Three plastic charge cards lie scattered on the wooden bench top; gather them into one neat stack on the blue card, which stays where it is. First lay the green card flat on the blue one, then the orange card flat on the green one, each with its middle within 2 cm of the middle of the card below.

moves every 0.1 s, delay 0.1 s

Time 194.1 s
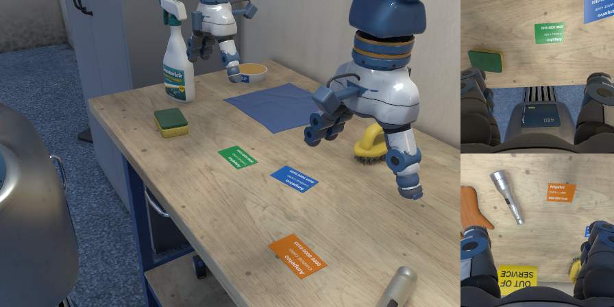C531 R542567363500600500447500585114t500428616i515570617m485570617e474484341 L494570455500600500553500415114t500572616i515429617m485429617e424483450

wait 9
R499500501500501500500 L499499500
R497502506500505500500t500505500i500494500m500494500 L495496503
R494505513500509500500t500511500i500488500m500488500 L490493506
R491508521500514500500t500511500 L484489511
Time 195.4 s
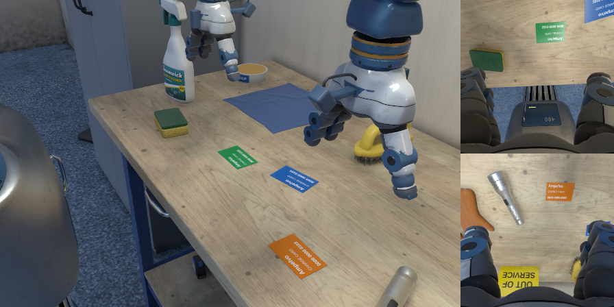C531 R542568365500600500451500587114t500430616i515568618m485568618e474484342 L493569456500600500553500415114t500572616i515429617m485429617e423483450

R489511528500517500500t500510499i500490499m500490499 L479485514
R486515535500518500500t500510499i500490499m500490499 L473481517
R484517540500518500500t500511500i500489500m500489500 L470479520
R483517542500518500500t500511499i500488498m500488498 L468478521
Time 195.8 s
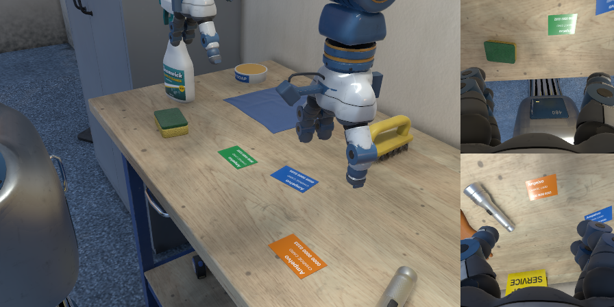C531 R537574378500600500475500597089t500443616i515555617m485555617e474484347 L483562462500600500553500415114t500572616i515429617m485429617e415476453

R482517542500519500500t500512497i500488496m500488496 L469478520
R482517542500519500500t500512495i500488495m500488495 L472480518
R483518542500518500500t500504500i500497500m500497500 L477484515
R483518542500518501500t500508499i500494499m500494499 L483488511
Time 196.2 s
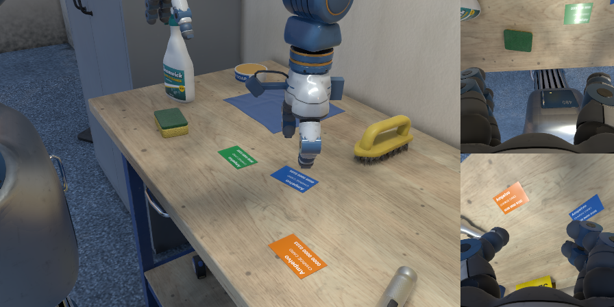C531 R529581397500600500503500600062t500456613i515541614m485541614e476485358 L470553471500600500553500415114t500572616i515429617m485429617e401470456

R484517542500519501500t500503497i500497498m500497498 L488491508
R484517542500519500500t500505498i500496498m500496498 L493495504
R483518542500518500500t500508497i500493498m500493498
R483517542500518500500t500499499i500501500m500501500
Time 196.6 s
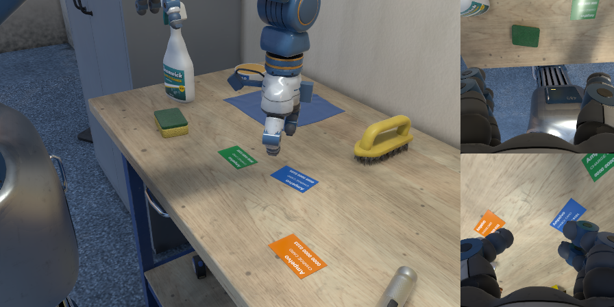C531 R522589415499600499531501595054t500461612i515538613m485538613e477488372 L466550474500600500553500415114t500572616i515429617m485429617e395468457

R483517542499519500500t500503499i500498499m500498499
R483518542499519500500t500496500i500503500m500503500
R483518542500518499500t500498499i500502499m500502499
R483517542500518499500
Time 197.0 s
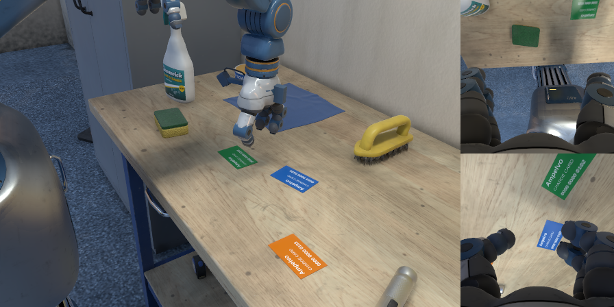C531 R514597434498600499556502583052t500462611i515537612m485537612e475494387 L466550474500600500553500415114t500572616i515429617m485429617e395468457

R483517540500518500500
R485518535500518500500
R489519527500518500500
R494518516500515500500
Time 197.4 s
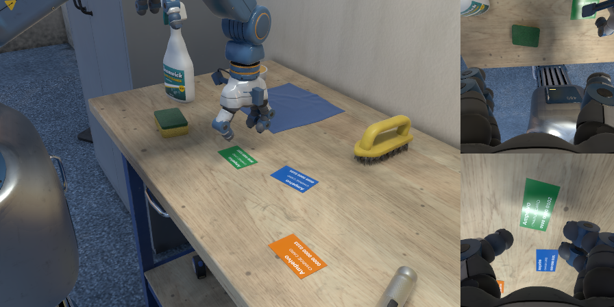C531 R508604449498600498574503567055t500461610i515538612m485538612e471503402 L466550474500600500553500415114t500572616i515429617m485429617e396468457

R497515507500512500500
R499509502
hold
hold
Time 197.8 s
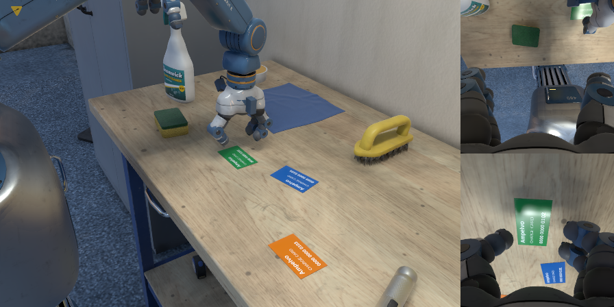C531 R506611454498600498585503552055t500461610i515538612m485538612e470508407 L466550474500600500553500415114t500572616i515429617m485429617e396468457

hold
hold
R499507495
R499515492
R500519493
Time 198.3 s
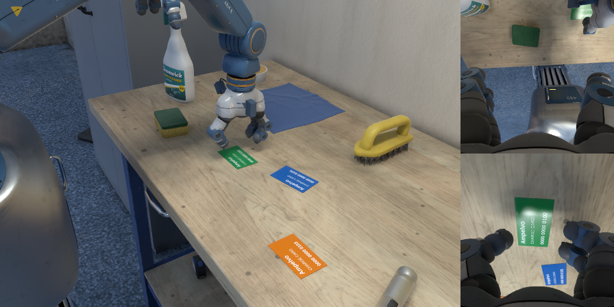C531 R506613452498600499585503553055t500461610i515538612m485538612e470509407 L466550474500600500553500415114t500572616i515429617m485429617e396468457

R500519496500499499500
R500515498
R500510499
R500506500
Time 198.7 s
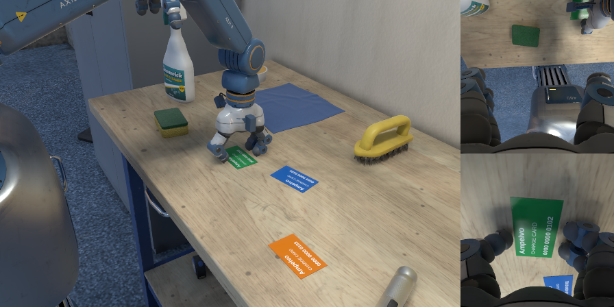C531 R506620451498600499585502553055t500460610i515538611m485538611e472512408 L466550474500600500553500415114t500572616i515429617m485429617e396468457

Rt500500501 L501500500
Ri500501501m500501501
hold
Rt500504499i500497499m500497499
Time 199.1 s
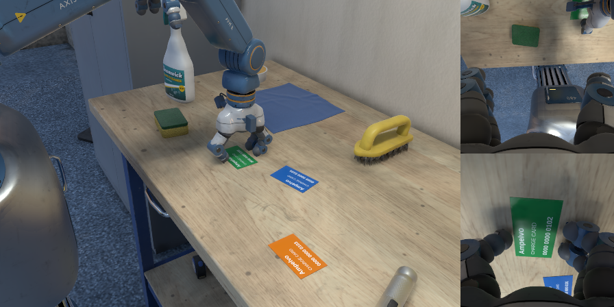C531 R506620451498600499585502553055t500460610i515537611m485537611e472513408 L466550474500600500553500415114t500572616i515429617m485429617e396468457

R499505499t500510498i500491498m500491498
Rt500513498i500488498m500488498
Rt500505500i500498500m500498500
R501503501t500504499i500498499m500498499
Rt500504499i500498499m500498499
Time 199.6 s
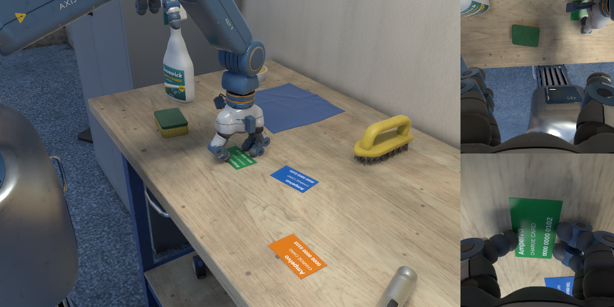C531 R506620451498600498585503553040t500467608i515530610m485530610e472513408 L466550474500600500553500415114t500572616i515429617m485429617e396468457

Rt500504498i500496498m500496498
Ri500497499m500497499
hold
R501502500
R500499500
R500495500
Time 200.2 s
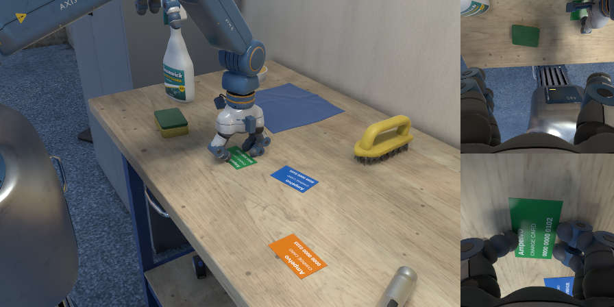C531 R506620451498600498585503553040t500467608i515530609m485530610e472513408 L466550474500600500553500415114t500572616i515429617m485429617e396468457

R501488499
R503482497
R509477494501498500500
R517475488500497500500
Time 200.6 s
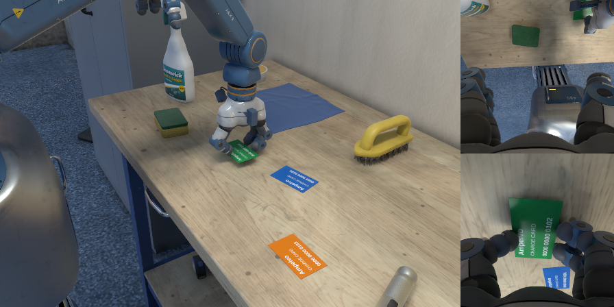C531 R507615450498600499584502554040t500467608i515530609m485530610e471510406 L466550474500600500553500415114t500572616i515429617m485429617e396468457

R529480480500496500500
R538486475500494500500
R542493472500494500500
R542497472500494500500
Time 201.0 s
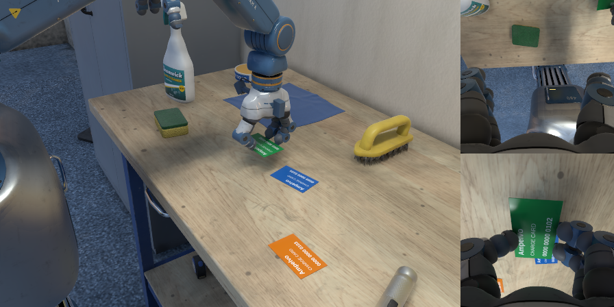C531 R519607443498600499581502559040t500467608i515530609m485530610e476507399 L466550474500600500553500415114t500572616i515429617m485429617e396468457

R537501475500494500500
R531503479500494500500
R520508486500495500500
R511511492500496499500
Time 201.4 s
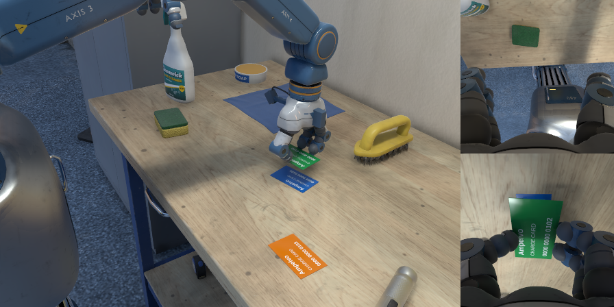C531 R536608431498600499574502567040t500467608i515530609m485530610e484514391 L466550474500600500553500415114t500572616i515429617m485429617e396468457

R504507497
R501502500
R500500500500500500500
hold
